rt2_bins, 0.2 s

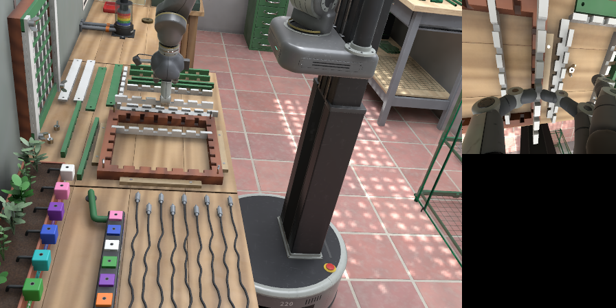R 482 47 872, 0 -17 -99, 0 -99 17, 5, tips 0 -16 158, 30 106 171, 0 12 160, -30 108 170. Base. Camera 512 1468 1600, -16 -83 -54, -99 10 13

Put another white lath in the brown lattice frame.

0 130 149 114 127 128 128 255 128 128 128 128 128 128 128 128 128 128 128 128 128 128 128
